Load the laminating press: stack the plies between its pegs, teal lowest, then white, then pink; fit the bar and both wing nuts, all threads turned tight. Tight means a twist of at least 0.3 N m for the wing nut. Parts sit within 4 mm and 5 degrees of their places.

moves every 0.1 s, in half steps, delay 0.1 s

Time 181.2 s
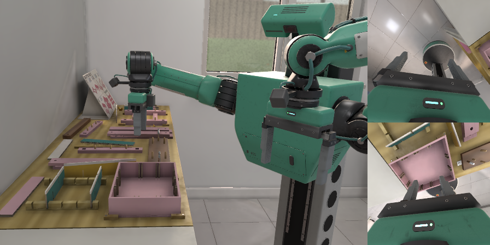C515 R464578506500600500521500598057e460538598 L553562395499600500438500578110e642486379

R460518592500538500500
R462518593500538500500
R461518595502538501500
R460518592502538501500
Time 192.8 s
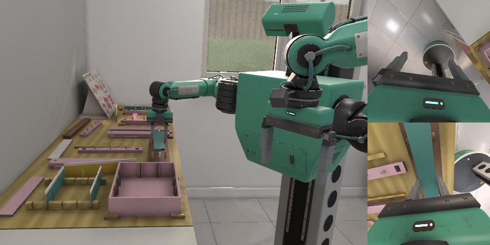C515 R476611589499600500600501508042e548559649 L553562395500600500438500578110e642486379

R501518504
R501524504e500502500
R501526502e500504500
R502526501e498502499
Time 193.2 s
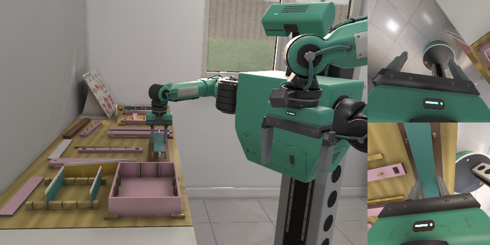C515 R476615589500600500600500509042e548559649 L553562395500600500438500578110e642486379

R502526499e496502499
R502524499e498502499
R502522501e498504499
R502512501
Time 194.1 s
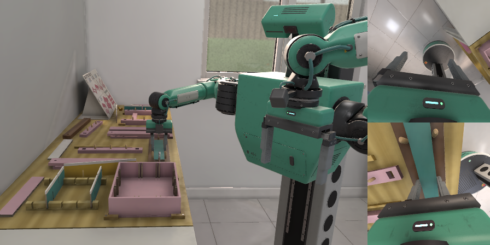C515 R476623589500600500600500509042e547560649 L553562395500600500438500578110e642486379

hold
hold
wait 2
R502484501
R500464500
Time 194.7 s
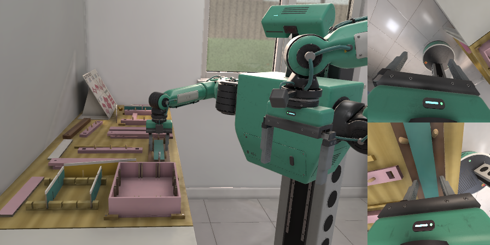C515 R476623589500600500600500509057e547560649 L553562395500600500438500578110e642486379

R496438501e492500498
R487420500e484502499
R458426502e452498498
R425444505e422492496
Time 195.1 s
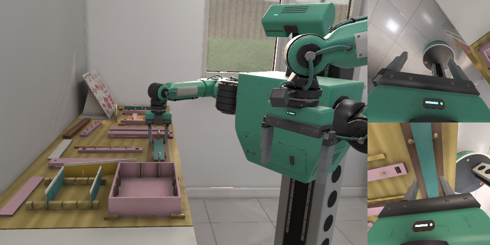C515 R473608589500600500600500509057e543559649 L553562395500600500438500578110e642486379

R402466506e405490490
R396486507e406490487
R394494506e411490484
R396498507e411488478
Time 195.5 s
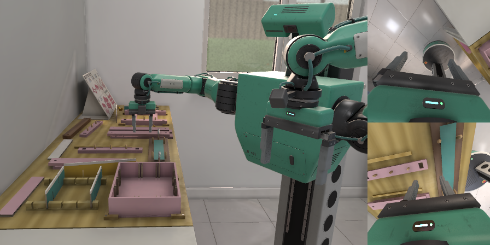C515 R452603591501600500600499509057e523557647 L552562395500600500438500578110e642486379

R396498507e416494475
R394498506
R391498507
R391500507
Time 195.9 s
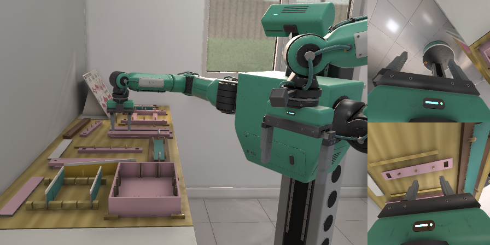C515 R428602592501600500600499509057e505555641 L552562395500600500438500578110e642486379

R394498506
R394498506
R392498505
R394498506
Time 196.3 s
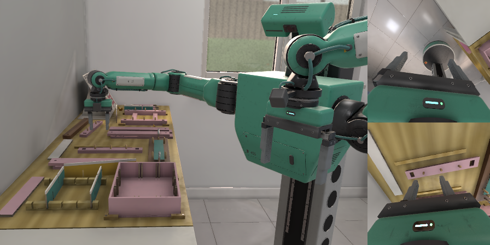C515 R405602593501600500600499509057e487553630 L553562395500600500438500578110e642486379

R394498506
R393498508
R398498507
R408498506
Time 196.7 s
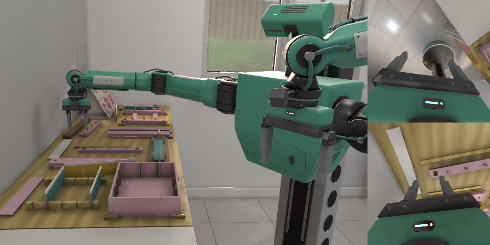C515 R381602594501600500600499509057e470552614 L552562395500600500438500578110e642486379

R432498505
R457498504
R480498504
hold
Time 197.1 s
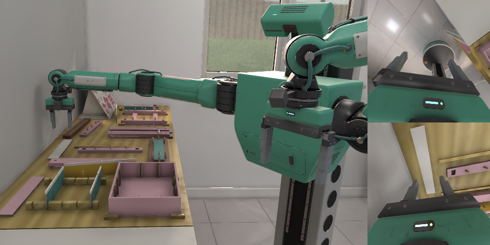C515 R368602594501600500600499509057e461551602 L552562395500600500438500578110e642486379

hold
hold
hold
hold
hold
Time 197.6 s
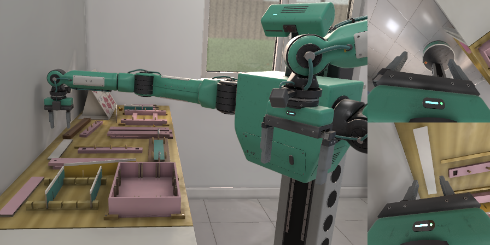C515 R368603595500600501600500509057e461551602 L553562395500600500438500578110e642486379

hold
hold
R504494501
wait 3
R502510499
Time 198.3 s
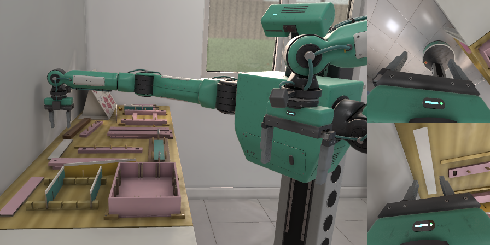C515 R368602595500600501600500509057e461551602 L553562395500600500438500578110e642486379

R501526498
R498550499
R498570499
R500578500e495518490
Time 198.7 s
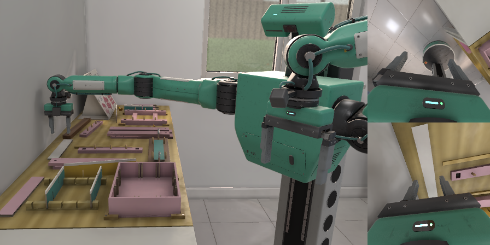C515 R367613595501600501600499509057e460555601 L553562395500600500438500578110e642486379

R502574499498500501500
R502550499
R504530499
R502512499
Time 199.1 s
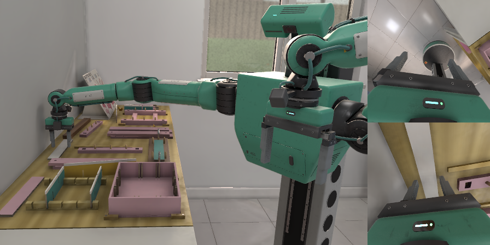C515 R367626595500600500600500509057e460558600 L552562395500600500438500578110e642486379

hold
R502498499
hold
hold
R502496501
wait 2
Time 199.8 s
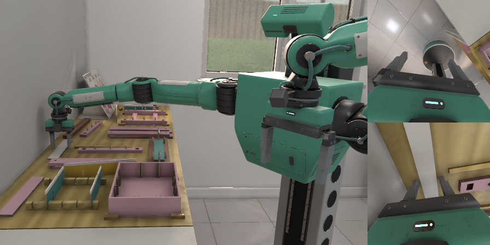C515 R367627595500600500600500509057e460558600 L553562395500600500438500578110e642486379

hold
hold
R502496499500500500483
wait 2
R504496501
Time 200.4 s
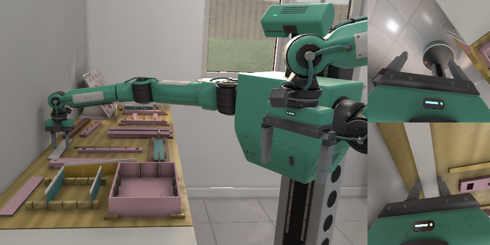C515 R367627595500600500600500509042e460558600 L553562395500600500438500578110e642486379

R504486501
R504468501
R504442499
R505416497
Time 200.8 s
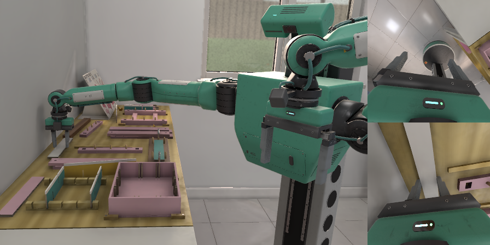C515 R367622595500600500600500509042e461556601 L552562395500600500438500578110e642486379

R526406497
R559416497
R588442497
R607470497
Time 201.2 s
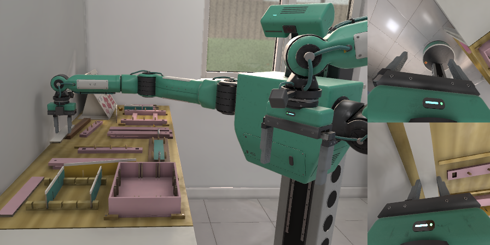C515 R375605594500600500600500509042e470552614 L552562395500600500438500578110e642486379

R614488494
R617496493
R617498491
R617500491
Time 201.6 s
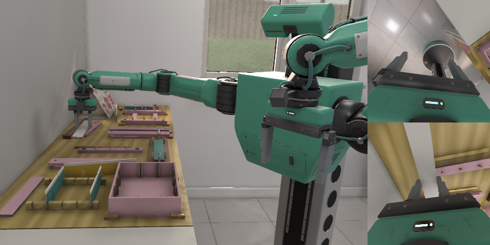C515 R396602593499600500600501509042e484553628 L553562395500600500438500578110e642486379

R617500493e579510549 Le494500498
R619498494e582510545
R619500492e582510539
R617500491501500498500e581508535
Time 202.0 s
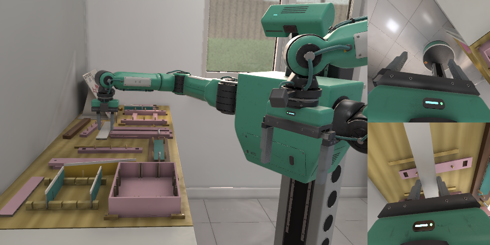C515 R424602592499600500600501509042e507555641 L553562395500600500438500578110e642486379

R617500491e585510531
R617498493e584512525
R619498494
R617500493
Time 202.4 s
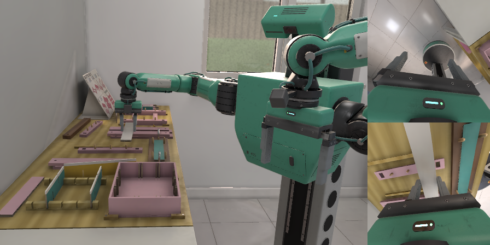C515 R449602590499600500600501509042e526557647 L553562395500600500438500578110e642486379

R615510492e590508512
R607520492e588510507
R585530494e574508503
R551534496
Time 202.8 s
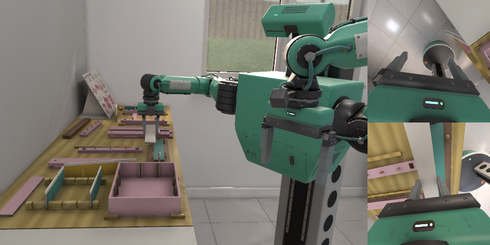C515 R472605589499600500600501509042e545559649 L553562395500600500438500578110e642486379

R524530497
hold
R504502501
hold
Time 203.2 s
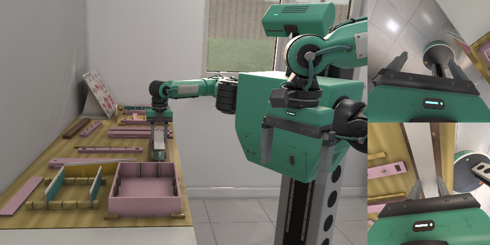C515 R476610589500600500600500509042e547559649 L552562395500600500438500578110e642486379

hold
hold
hold
R500500500
hold
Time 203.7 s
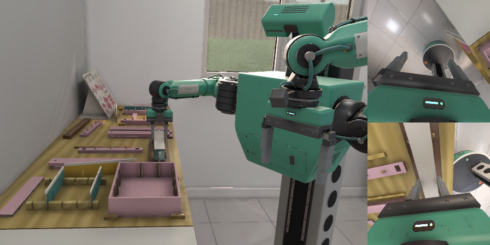C515 R476610589500600500600500509042e547559649 L553562395500600500438500578110e642486379

hold
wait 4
R502506499
R502516499498500501500
R502520501
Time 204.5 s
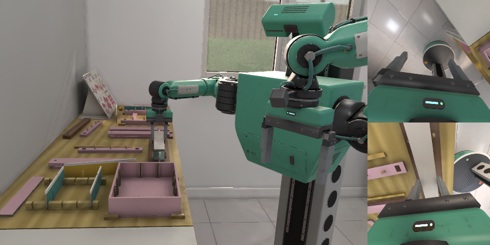C515 R476612589500600500600500509042e548559649 L553562395500600500438500578110e642486379

R501520502
R502522501e500504500
R502522501e500506500
R502520499e498504499
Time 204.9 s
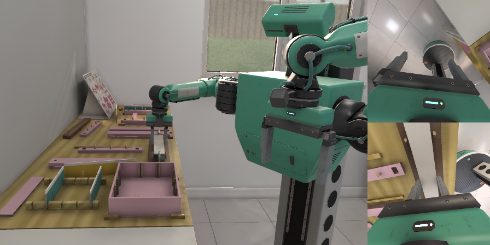C515 R476616589500600499600500509042e548559649 L553562395500600500438500578110e642486379

R502516501e498502499
R500508500
hold
hold
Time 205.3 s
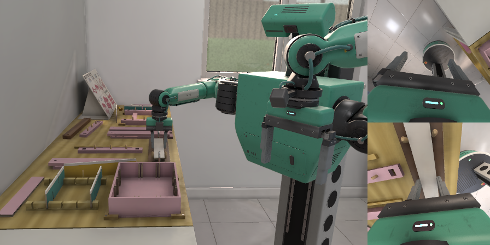C515 R476620589500600499600500509042e548560649 L553562395500600500438500578110e642486379

R502500501
hold
hold
R502500501500502500515
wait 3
